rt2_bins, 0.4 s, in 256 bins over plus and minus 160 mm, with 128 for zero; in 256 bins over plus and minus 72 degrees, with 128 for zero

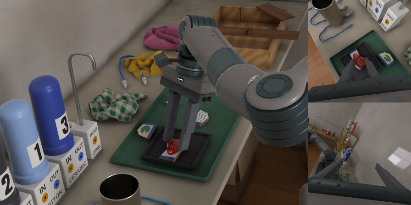R 544 -102 485, 67 72 -21, 73 -56 40, 128. L 606 281 35, 22 26 -94, 77 -64 0, 42. Base. Camera 430 1235 739, 19 -83 -52, -98 -17 -9

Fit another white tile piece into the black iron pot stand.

0 128 128 128 128 128 128 0 128 128 128 128 128 128 141 128 128 128
